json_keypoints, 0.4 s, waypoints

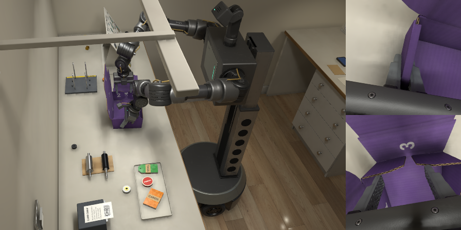R 592 -102 84, 1 -1 -100, -100 -4 -1, 70. L 609 122 31, 47 -1 -89, 0 -100 1, 9. Base. Camera 612 1418 1341, -15 -71 -69, -99 14 7
{"right": {"points": [590.9, -100.7, 204.1, 636.6, -99.7, 84.4, 546.9, -103.4, 83.9]}, "left": {"points": [553.1, 122.6, 137.4, 608.9, 107.3, 31.3, 609.0, 136.3, 31.1]}, "base": [0.0, 0.0, 0.000]}

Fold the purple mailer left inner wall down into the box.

{"right": {"points": [590.7, -100.8, 202.7, 636.6, -99.8, 83.0, 546.9, -103.5, 82.3]}, "left": {"points": [552.9, 122.4, 136.9, 609.9, 110.2, 31.3, 609.8, 134.4, 31.2]}}
